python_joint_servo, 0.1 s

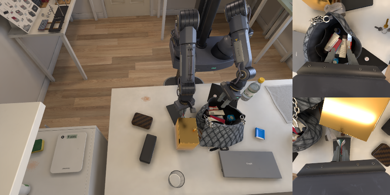R joints -11 43 -21 93 -4 37 -24, 538 -232 861, 13 5 -99, 36 -93 0, 6. L joints -62 62 -62 99 -117 -48 67, 501 5 902, 21 -24 -95, -98 -8 -19, 39. Torso joints 505. Base. Camera 962 -458 1746, -52 1 -85, 4 100 -1
right.servo_j([-0.193, 0.745, -0.372, 1.620, -0.064, 0.652, -0.412])
right.gripper.move(0.006)
left.servo_j([-1.075, 1.087, -1.086, 1.733, -2.039, -0.837, 1.176])
left.gripper.move(0.039)
torso.move(0.505)
base.move(0.000, 0.000, 0.000)

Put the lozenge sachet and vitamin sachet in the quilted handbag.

right.servo_j([-0.253, 0.655, -0.392, 1.594, -0.081, 0.778, -0.386])
left.servo_j([-1.156, 1.040, -1.135, 1.886, -2.037, -0.854, 1.220])
left.gripper.move(0.036)
torso.move(0.504)
